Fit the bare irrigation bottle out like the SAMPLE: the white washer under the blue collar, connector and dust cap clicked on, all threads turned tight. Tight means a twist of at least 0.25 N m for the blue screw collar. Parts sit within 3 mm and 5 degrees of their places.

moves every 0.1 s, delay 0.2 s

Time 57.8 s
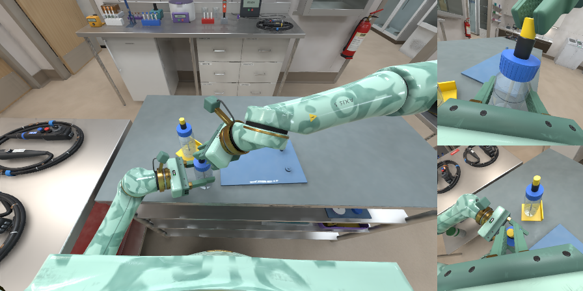C553 R487589315438573529542500591015e591532305 L495613314592520533533500406057e423614228

R500500500
R500498500
hold
hold
hold
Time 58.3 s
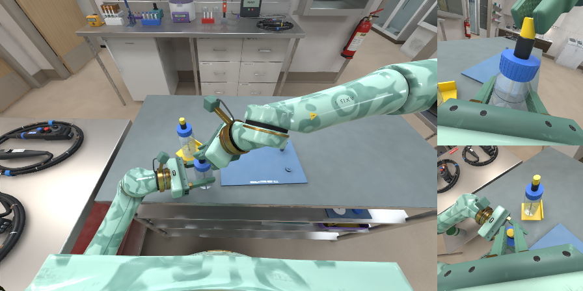C553 R487589314439574528542500591015e591532304 L495613313592521533533500406057e423614227

hold
R500497500
R501496500
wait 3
R500501500
R499504500
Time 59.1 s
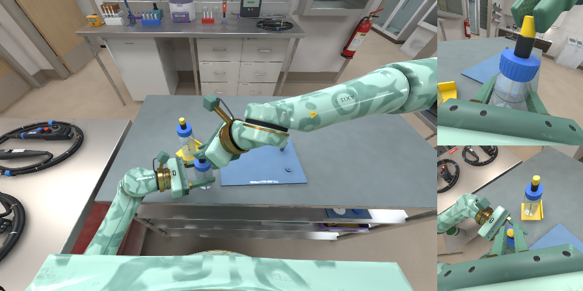C553 R487588314440575528542500591015e590531304 L495613313592521533533500406057e423614227

R499506500e497500501
R499508501e497501501
Re498503501
R500506500
R500503500
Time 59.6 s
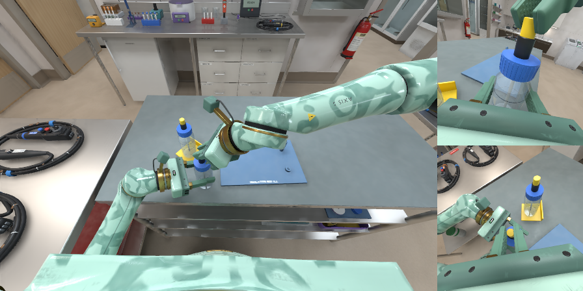C553 R486589315439574529542500591015e590531305 L495614314592520533533500406057e423614227

R501501500
R501499499
R501497499
hold
R500497500
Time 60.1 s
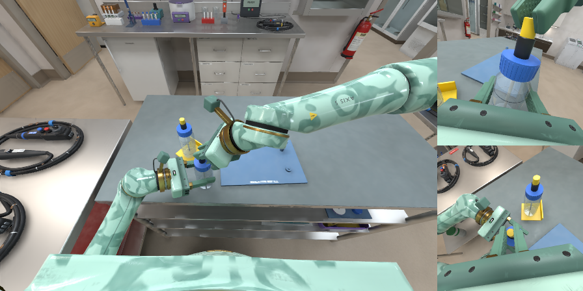C553 R487589314439574528542500591015e590531304 L495613313592521533533500406057e423614227

hold
hold
R501500499
R501502499500500500517
hold
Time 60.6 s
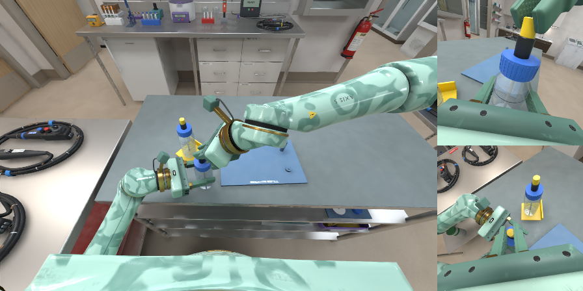C553 R487589314440574528542500591015e590531304 L495613313592521533533500406057e423614227

R500502500
hold
R500499500 L500501500500500500527
R500491500
R503484500500500500510 L499499499500500500517
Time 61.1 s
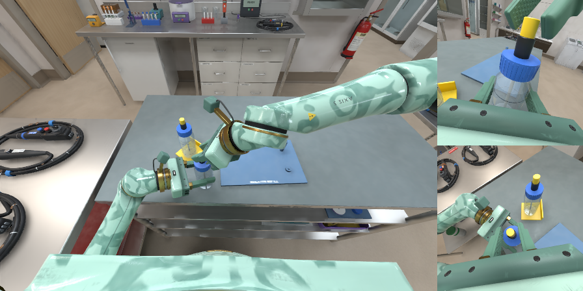C553 R487589314440575528542500591032e590531305 L495614313592521533533500406058e423614227

R516481498 L492497496
R529480498500500500520 L483495493500500500509
R538484498 L473491490
R543488498500500500512e542490471 L465486488e486494493
R543491498e541492467 L467477489e478492489
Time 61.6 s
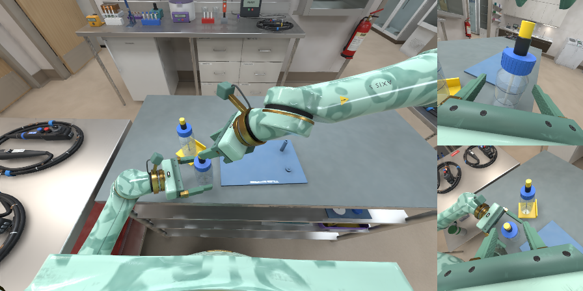C553 R495581314439574528542500591054e598526300 L490612311592521533533500406098e421613225

R541491498500499499504 L474470491e476491494
R533493492 L482473494
R523496488 L489481496500500499503
R512499491 L495490498
R504500496
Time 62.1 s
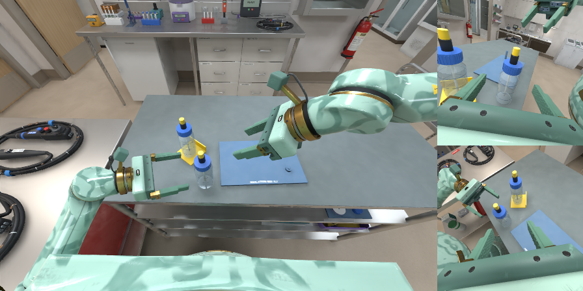C553 R516575312439574528542500591070e618523284 L476600306592521533533500406098e410608221

hold
hold
hold
hold
hold
hold
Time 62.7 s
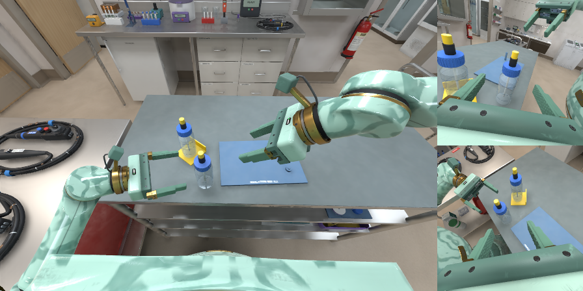C553 R518575310440575528542500591070e621523280 L475599306592520533533500406101e409608220

R500501500
hold
hold
hold
hold
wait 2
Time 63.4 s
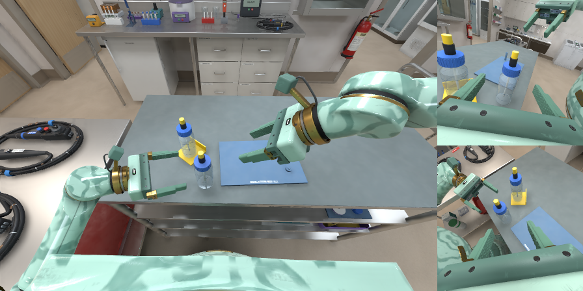C553 R518576310440575528542500591070e621523281 L475599306592520533533500406101e409608220

hold
hold
hold
hold
hold
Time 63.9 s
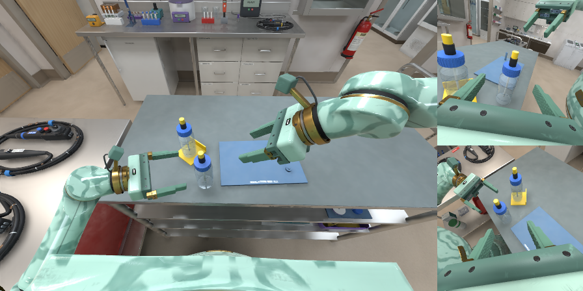C553 R518576310440575528542500591070e621523281 L475599306592520533533500406101e409608220

done
